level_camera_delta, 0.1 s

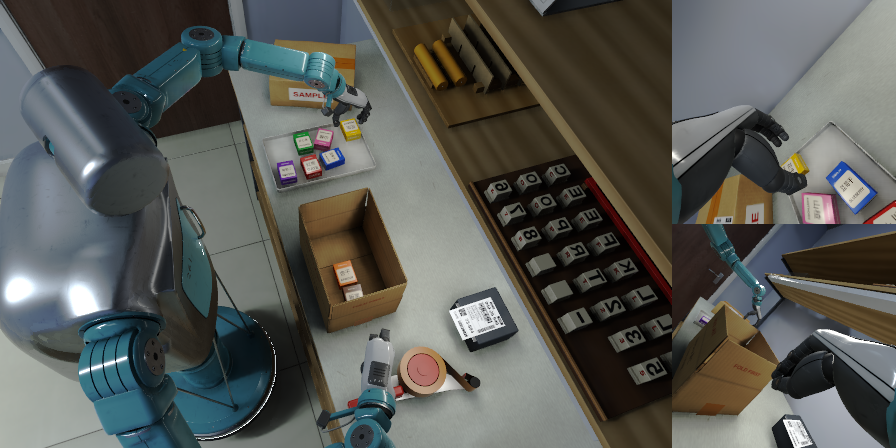R 118 929 253, 12 82 56, 18 -57 80, 0, tips 15 41 124, 21 51 126, 5 49 125. L 78 1010 904, -10 99 4, -95 -8 -31, 57, tips 15 -11 124, 21 -82 125, 4 -83 125. Base. Camera 1161, 4 87 49, 100 -4 0

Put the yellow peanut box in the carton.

R500500500t500502499i500498499m499499499 L514525561503500493501t500500500i500499500m500500500 B500500500
